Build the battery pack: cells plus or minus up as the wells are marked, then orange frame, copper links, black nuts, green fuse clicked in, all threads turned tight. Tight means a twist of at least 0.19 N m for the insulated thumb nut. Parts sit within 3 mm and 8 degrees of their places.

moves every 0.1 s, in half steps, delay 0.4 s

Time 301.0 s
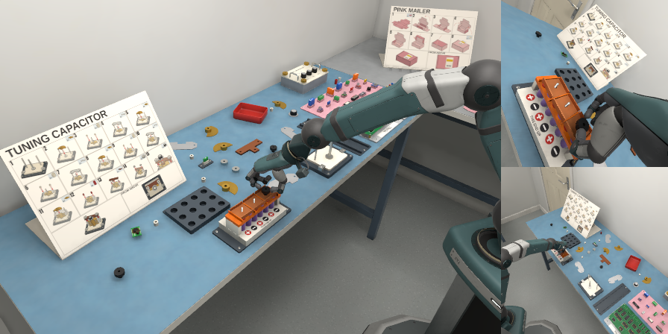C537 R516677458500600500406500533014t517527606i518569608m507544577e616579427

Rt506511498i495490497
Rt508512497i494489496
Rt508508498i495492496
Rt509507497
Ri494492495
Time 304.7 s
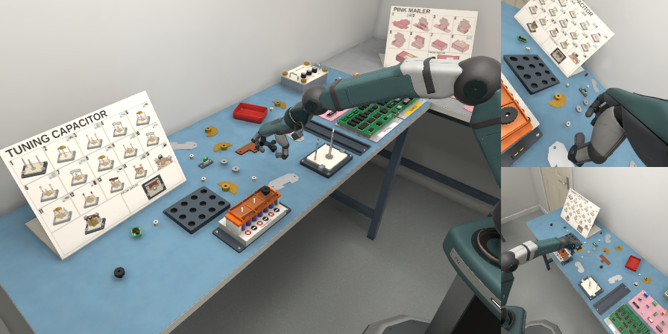C537 R519667489500600499414500552022t517521606i517572608m507543574e617581435

R514500607502514500500
R513504601502514500500
R512514588502512500500
R509528572502510500500
R506546548
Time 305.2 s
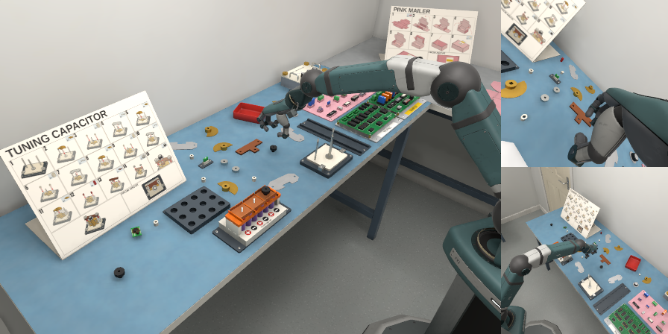C537 R522667518500600499423501564022t517521606i517572608m507543574e613589448

R504560528500504500500
R504564511
R502558502
R500542500
R500526500
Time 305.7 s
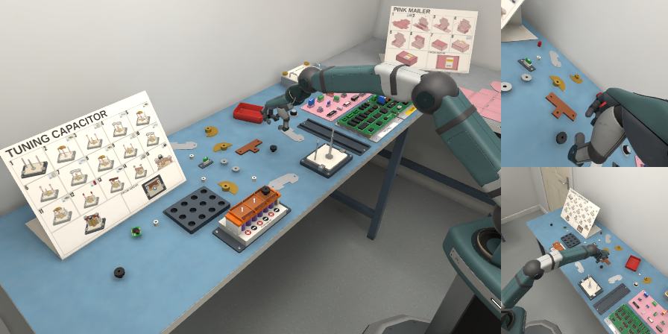C537 R524675537500600500429501570022t517521606i517572608m507543574e609600459

hold
hold
hold
R500500500
R500504500
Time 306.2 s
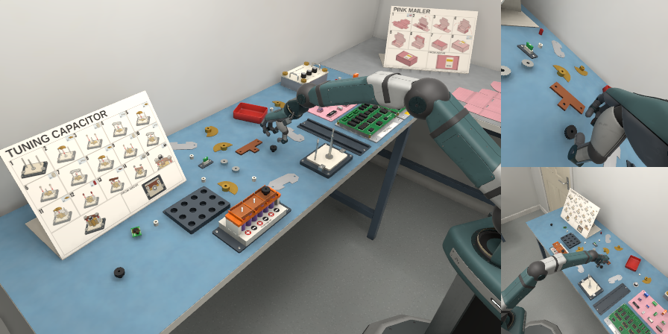C537 R525687538500600499429501570022t517521606i517572608m507543574e607605462

R500512498
R501524496
R501536496
R501538496
R500528498
R500514500
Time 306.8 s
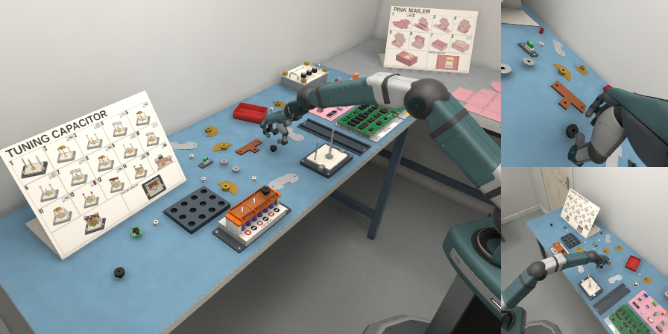C537 R525688538500600500429500570022t517521606i517572608m507543574e607605462

R500506500
hold
hold
hold
Rt501505500i501495500
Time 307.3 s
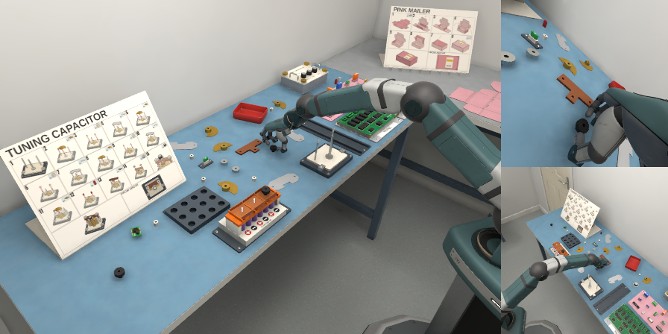C537 R525695537500600500429500570022t517521606i517572608m507543574e606608463

hold
Rt500504500i500495500
Rt500502500i500495500
Rt500502500i501495500
Rt500502500i500495500
Rt500503500i500495500
Rt500501500i500499500
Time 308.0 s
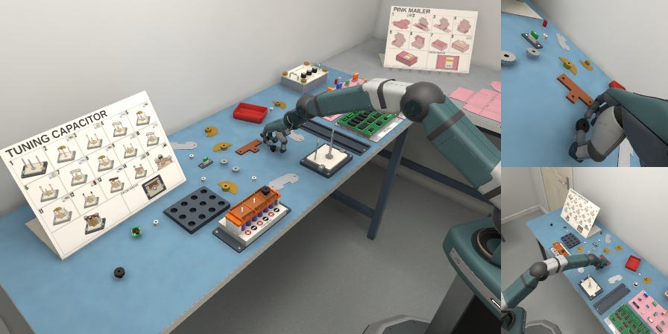C537 R525696537500600500429500570015t517525606i517567608m507543574e606608463

Rt500503499i500497498m500500499
Rt501507497i502493496m500500497
Rt501510496i502489494
Rm500500497
Rt500511495i502487494m500500497
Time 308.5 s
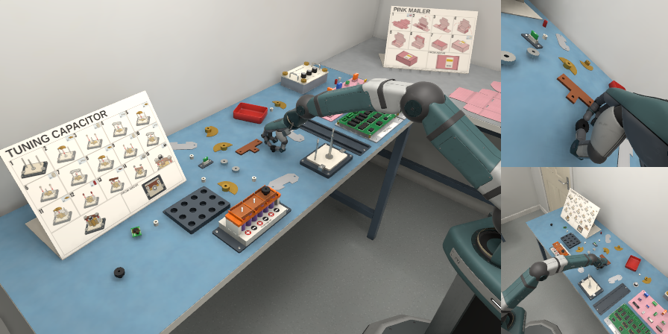C537 R525695537500600500429500570010t517528606i518562608m507543574e606608463

Rm500500497
R500496500m500500497
R500486500
R500468500m500500497
R500442500
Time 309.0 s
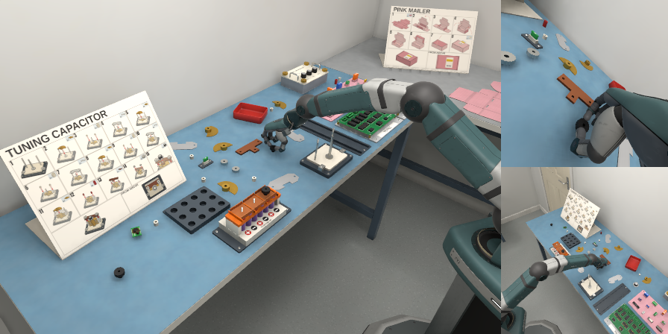C537 R525695537500600500429500570009t518529607i518563608m507543569e606608463

R500424498m500500497
R498414498500498500500
R496414489
R494428472500496500500i503487493m500501499
R491448449500492500500
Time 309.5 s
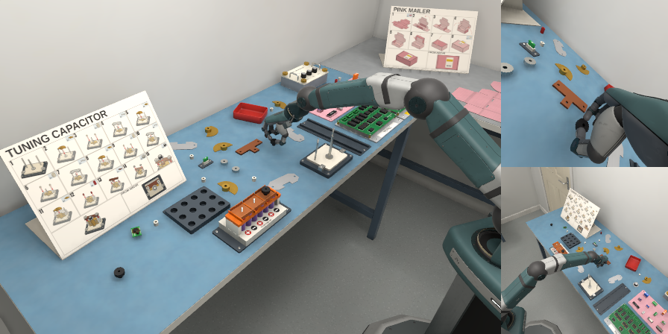C537 R525686537500600500429500570009t518529607i518563609m507544565e607605462

R488472424500490500500
R483488406500486500500
R479496397500484500500
R478500393500484500500
R478500391498484500500
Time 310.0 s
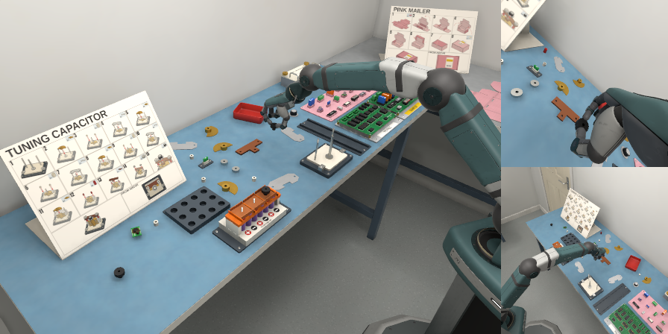C537 R523668529500600500426500567009t518529607i519563609m507544563e611596455

R478498391498484500500
R478500391498482500500
R478500391500482500500
R476500391500482500500
R477500389498482500500
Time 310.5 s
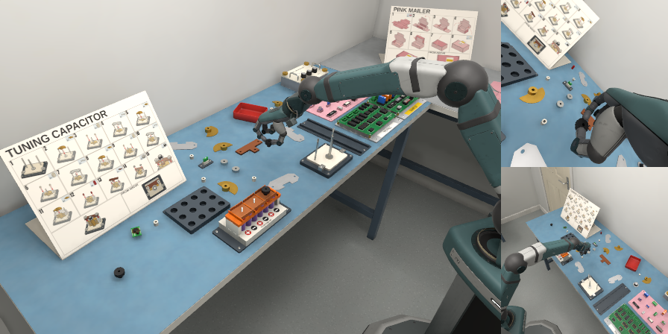C537 R519667504500600500418500557009t518529607i519563609m507544563e613586443

R477500389498480500500
R480500393500480500500
R482500402500482500500
R483498417498486500500
R486500440498490500500
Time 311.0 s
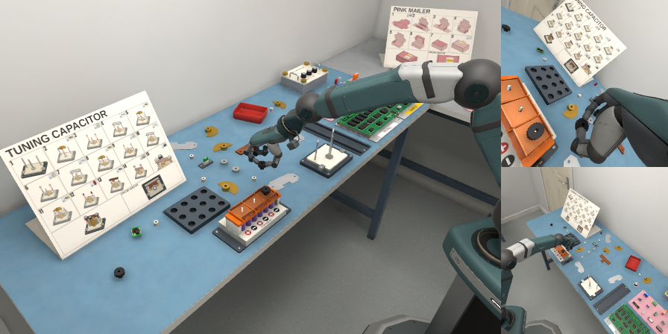C537 R512667472500600500409500540009t518529607i519563609m507544563e615581432

R491500463
R497500483500498500500
R499500494500498500500
hold
hold
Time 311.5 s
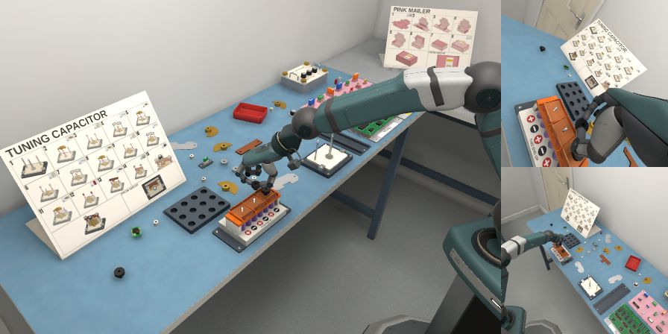C537 R508667451500600500404500528009t518529607i519563609m507544563e615579424

R498506498
R498514498
R498522498
R498524498
R498522498
R500518500
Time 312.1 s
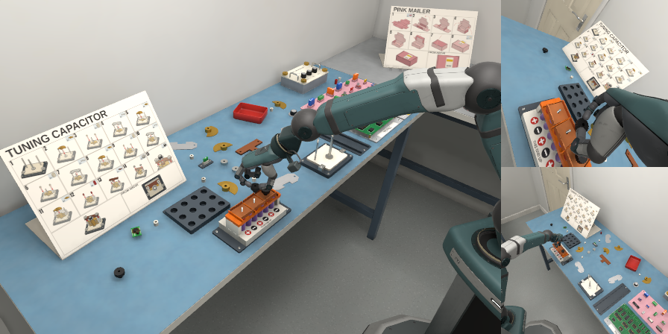C537 R508668450500600500404500527009t518529607i519563609m507544563e614579424

R500512500
R500506500
hold
hold
R500504500
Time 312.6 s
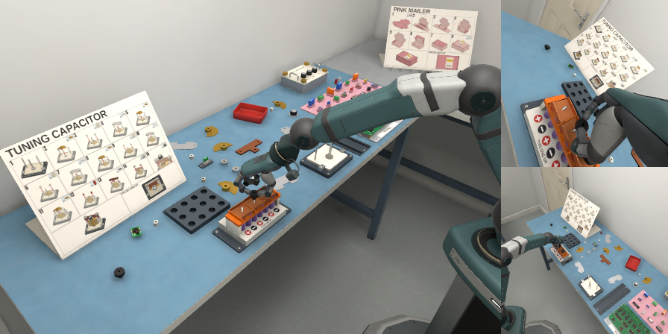C537 R507673449500600500404500527009t518529607i519563609m507544563e612581424

R500508500
R500510500t501510495
R500510500
hold
hold
